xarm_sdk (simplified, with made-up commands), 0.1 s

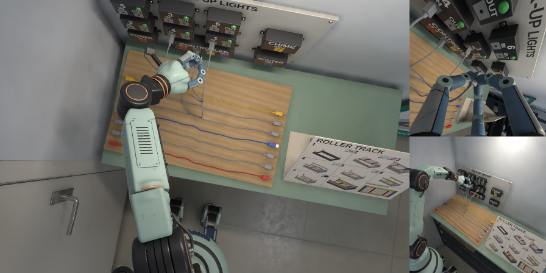R 619 80 1178, 66 -47 -59, -2 -79 61, 7, tips 0 -14 146, 4 3 141, -13 9 146. Base. Camera 347 27 2015, 8 -1 -100, 17 -98 2
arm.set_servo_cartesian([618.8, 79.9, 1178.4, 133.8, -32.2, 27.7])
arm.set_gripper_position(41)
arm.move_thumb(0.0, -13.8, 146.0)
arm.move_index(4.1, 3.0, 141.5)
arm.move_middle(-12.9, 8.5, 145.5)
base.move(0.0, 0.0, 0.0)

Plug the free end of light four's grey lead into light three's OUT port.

arm.set_servo_cartesian([639.3, 119.0, 1184.5, 132.4, -31.2, 37.4])
arm.set_gripper_position(0)
arm.move_thumb(-1.0, -1.8, 140.0)
arm.move_index(1.1, 1.0, 139.4)
arm.move_middle(-0.9, -5.5, 136.5)
